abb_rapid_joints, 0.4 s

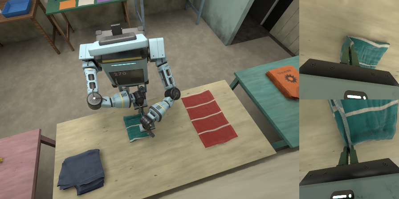R joints 92 -1 -108 101 -107 75 -83, 304 79 885, 7 1 -100, 18 -98 0, 7. L joints 64 19 -59 83 52 -100 60, 495 118 885, 0 1 -100, 17 -99 -1, 5. Torso joints 502. Base. Camera 855 136 2000, -50 2 -86, 10 99 -4
T_ROB_R: MoveAbsJ [91.6,-1.5,-108.0,101.2,-107.4,75.4,-83.3], vmax, fine, tool0;
T_ROB_R: g_MoveTo 6.7;
T_ROB_L: MoveAbsJ [63.8,19.3,-59.1,83.2,52.4,-99.9,60.5], vmax, fine, tool0;
T_ROB_L: g_MoveTo 4.8;
Set_torso [502.3];
Set_base [0.0,0.0,0.0];

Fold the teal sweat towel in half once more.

T_ROB_R: MoveAbsJ [91.5,-1.5,-108.0,101.3,-107.5,75.3,-83.2], vmax, fine, tool0;
T_ROB_R: g_MoveTo 5.9;
T_ROB_L: MoveAbsJ [63.8,19.4,-59.1,83.3,52.4,-100.1,60.5], vmax, fine, tool0;
T_ROB_L: g_MoveTo 0.0;
Set_base [13.1,-54.9,0.1];
